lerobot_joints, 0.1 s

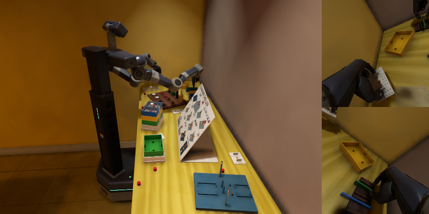R joints 35 68 -48 42 75 -70 -50, 680 -299 60, 6 5 -100, 75 66 8, 7, tips 15 31 125, 16 62 126, 6 44 74, -9 40 66, -21 39 59. L joints -56 62 62 91 -42 -82 -27, 567 60 103, -1 0 -100, -99 15 1, 34, tips 15 -13 124, 15 -78 125, 6 -45 62, -10 -43 56, -22 -42 51. Torso joints 564. Base. Camera -896 -1320 795, 65 60 -46, 67 -74 -2
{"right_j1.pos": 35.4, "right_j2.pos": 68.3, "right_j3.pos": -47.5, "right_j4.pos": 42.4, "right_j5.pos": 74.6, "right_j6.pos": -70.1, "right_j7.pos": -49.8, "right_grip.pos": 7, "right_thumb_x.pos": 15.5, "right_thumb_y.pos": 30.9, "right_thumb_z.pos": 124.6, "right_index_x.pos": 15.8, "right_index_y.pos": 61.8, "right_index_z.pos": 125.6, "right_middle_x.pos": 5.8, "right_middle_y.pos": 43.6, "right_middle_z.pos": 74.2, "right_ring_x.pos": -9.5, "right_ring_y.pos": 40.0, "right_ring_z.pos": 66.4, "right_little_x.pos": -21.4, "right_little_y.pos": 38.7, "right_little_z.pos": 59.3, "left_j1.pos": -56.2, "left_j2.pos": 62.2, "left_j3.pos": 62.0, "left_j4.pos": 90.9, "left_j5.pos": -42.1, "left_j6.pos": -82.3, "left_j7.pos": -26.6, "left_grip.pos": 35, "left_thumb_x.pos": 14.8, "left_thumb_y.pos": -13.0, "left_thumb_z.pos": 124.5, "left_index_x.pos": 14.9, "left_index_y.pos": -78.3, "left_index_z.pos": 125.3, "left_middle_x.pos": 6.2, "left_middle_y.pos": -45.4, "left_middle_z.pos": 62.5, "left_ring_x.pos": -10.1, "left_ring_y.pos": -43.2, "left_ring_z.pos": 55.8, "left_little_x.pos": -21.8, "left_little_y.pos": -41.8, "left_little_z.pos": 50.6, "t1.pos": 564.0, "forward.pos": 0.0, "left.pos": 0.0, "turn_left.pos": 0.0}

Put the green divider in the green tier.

{"right_j1.pos": 35.9, "right_j2.pos": 67.8, "right_j3.pos": -49.5, "right_j4.pos": 42.3, "right_j5.pos": 75.8, "right_j6.pos": -68.4, "right_j7.pos": -49.7, "right_grip.pos": 7, "right_thumb_x.pos": 15.4, "right_thumb_y.pos": 31.1, "right_thumb_z.pos": 124.1, "right_index_x.pos": 15.7, "right_index_y.pos": 62.1, "right_index_z.pos": 125.7, "right_middle_x.pos": 5.7, "right_middle_y.pos": 43.7, "right_middle_z.pos": 74.2, "right_ring_x.pos": -9.5, "right_ring_y.pos": 40.0, "right_ring_z.pos": 66.5, "right_little_x.pos": -21.1, "right_little_y.pos": 38.7, "right_little_z.pos": 60.0, "left_j1.pos": -56.2, "left_j2.pos": 62.1, "left_j3.pos": 62.1, "left_j4.pos": 90.9, "left_j5.pos": -42.0, "left_j6.pos": -82.2, "left_j7.pos": -26.6, "left_grip.pos": 19, "left_thumb_x.pos": 16.0, "left_thumb_y.pos": -25.8, "left_thumb_z.pos": 123.3, "left_index_x.pos": 16.0, "left_index_y.pos": -66.0, "left_index_z.pos": 124.3, "left_middle_x.pos": 6.3, "left_middle_y.pos": -44.6, "left_middle_z.pos": 63.0, "left_ring_x.pos": -10.2, "left_ring_y.pos": -43.5, "left_ring_z.pos": 55.6, "left_little_x.pos": -21.4, "left_little_y.pos": -41.8, "left_little_z.pos": 50.6, "t1.pos": 565.0, "forward.pos": -0.2, "left.pos": -0.1, "turn_left.pos": 0.0}
